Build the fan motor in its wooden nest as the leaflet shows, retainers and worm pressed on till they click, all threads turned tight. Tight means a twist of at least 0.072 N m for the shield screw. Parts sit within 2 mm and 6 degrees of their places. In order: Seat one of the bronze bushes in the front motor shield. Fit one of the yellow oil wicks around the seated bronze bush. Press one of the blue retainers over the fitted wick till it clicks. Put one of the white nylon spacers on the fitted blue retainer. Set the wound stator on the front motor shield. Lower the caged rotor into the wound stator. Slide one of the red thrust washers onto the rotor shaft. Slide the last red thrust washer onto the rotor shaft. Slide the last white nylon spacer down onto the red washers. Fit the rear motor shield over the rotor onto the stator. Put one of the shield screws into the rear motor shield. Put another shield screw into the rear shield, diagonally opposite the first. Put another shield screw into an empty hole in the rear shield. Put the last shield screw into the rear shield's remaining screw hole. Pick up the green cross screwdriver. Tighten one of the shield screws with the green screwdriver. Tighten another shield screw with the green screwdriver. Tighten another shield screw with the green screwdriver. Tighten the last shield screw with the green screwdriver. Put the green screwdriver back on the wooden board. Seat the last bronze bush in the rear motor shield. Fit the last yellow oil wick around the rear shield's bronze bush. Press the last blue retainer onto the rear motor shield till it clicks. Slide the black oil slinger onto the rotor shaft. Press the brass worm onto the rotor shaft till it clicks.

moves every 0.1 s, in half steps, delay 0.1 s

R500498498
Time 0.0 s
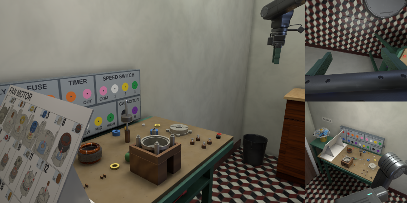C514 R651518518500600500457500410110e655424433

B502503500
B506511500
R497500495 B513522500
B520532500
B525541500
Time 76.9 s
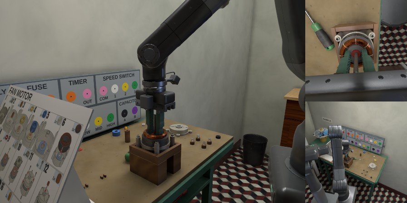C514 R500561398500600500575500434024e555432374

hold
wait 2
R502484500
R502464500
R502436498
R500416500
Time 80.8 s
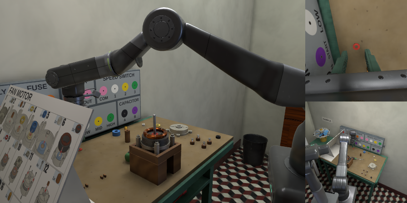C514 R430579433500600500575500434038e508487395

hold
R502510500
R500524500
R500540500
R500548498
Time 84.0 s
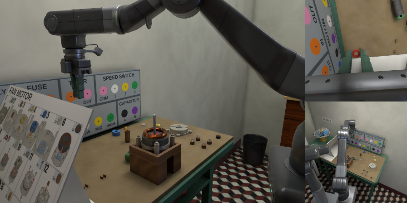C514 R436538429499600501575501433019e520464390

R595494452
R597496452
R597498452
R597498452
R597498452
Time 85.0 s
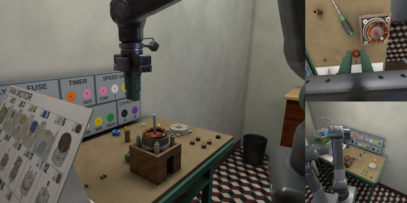C514 R486536404499600501574501433019e561430375

R561498470
R539498481
R519500492
R506500497
hold
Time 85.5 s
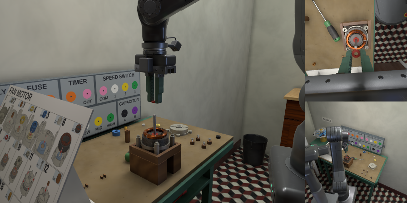C514 R500536397500600501575501433019e572425372

hold
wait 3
R502500502
hold
hold
hold
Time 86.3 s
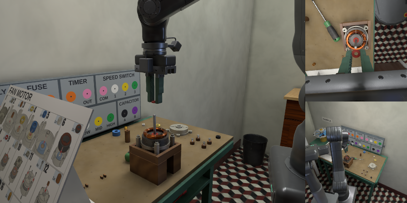C514 R500536398500600500575500433019e572425372

R500514500
R498528500
R498538500
R500538500498498500500
R502530500
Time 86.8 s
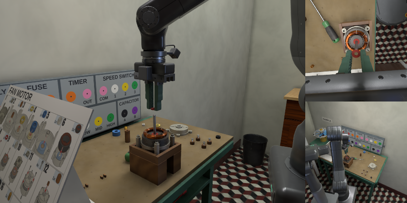C514 R499542398500600500575500433019e569426373

R502520500500500500500
hold
R502502500
hold
hold
R502510500
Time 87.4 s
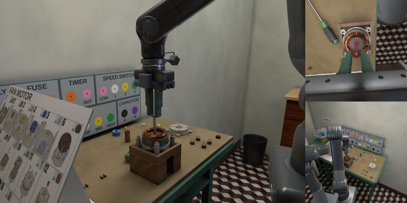C514 R499546398500600500575500434019e565428373

R504524501
R504536501
R504542499
R502544498
R502540500
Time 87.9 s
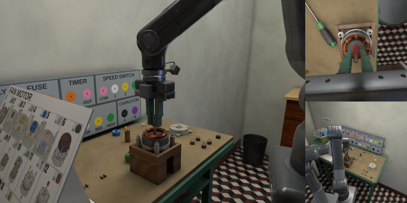C514 R500555398500600500575500434019e561430374

R502530500
R502518500
R502508500
hold
hold
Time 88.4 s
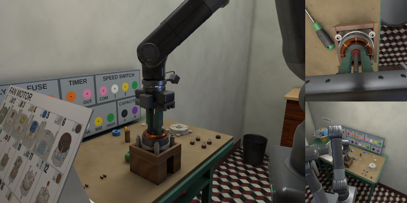C514 R500560398500600500575500434019e556432374

R502498500
hold
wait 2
R502500500500500500510
R502500500500500500506
hold
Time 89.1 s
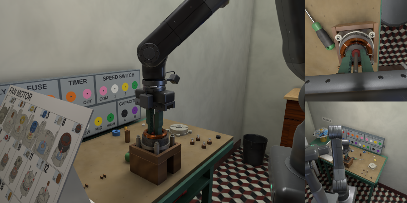C514 R500560398500600500575500434019e556432374

hold
R500498500500500500497
hold
hold
hold
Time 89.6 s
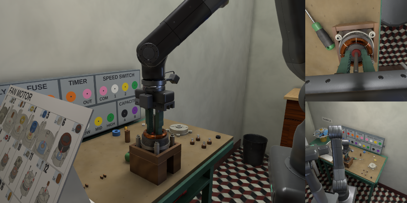C514 R499560398500600500575500434023e556432374

R502484500
R504464501
R504436501
R502416500
R501420506
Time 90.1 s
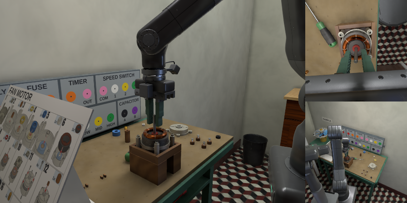C514 R500551398500600500575500434023e561429374

R500440516
R497470540
R494498562500500500510
R491522584
R489534595
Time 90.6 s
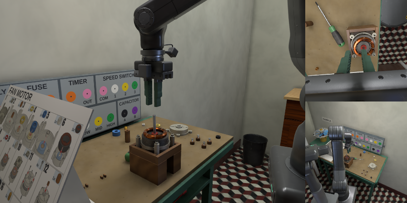C514 R498541408500600500575500434026e567427376

R489540601
R489542601
R489542599
R489542599
R489544599
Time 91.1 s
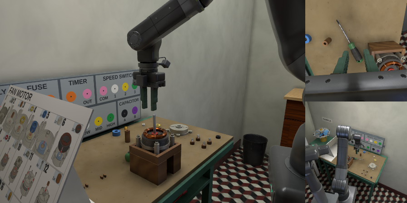C514 R495552435500600499575499434033e554435390

R491544600
R491542600
R489542597
R489542597
R489542599
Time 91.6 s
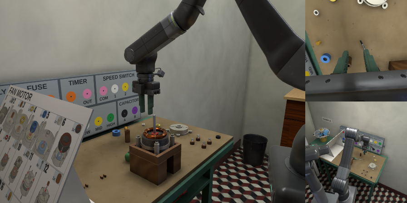C514 R492564462500600499575499434033e543448407

R489542599
R489542597
R490540591
R491536584
R494526562
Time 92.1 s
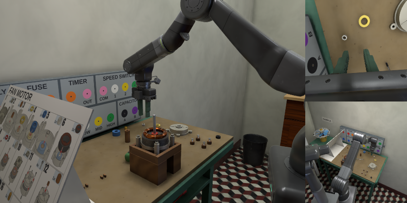C514 R488576488500600499575499434033e537466425

R495516538
R498506516
hold
R500496498
hold
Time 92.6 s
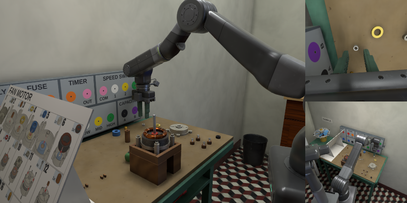C514 R488579496500600500575500434033e535474431

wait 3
R501496496
hold
R501498496
hold
hold
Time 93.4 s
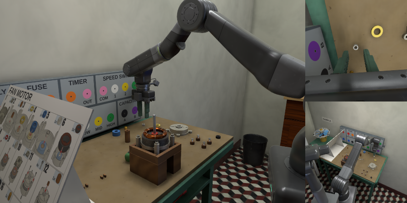C514 R487579495500600500575500434033e535474431

R500508498
R500520498
R498534498
R498540498
R500536498
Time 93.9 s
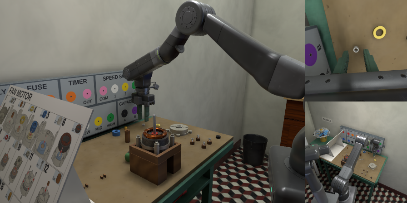C514 R487585495500600500575500434033e534476431

R500524498
R502510498
hold
hold
R500498498500502500468
hold
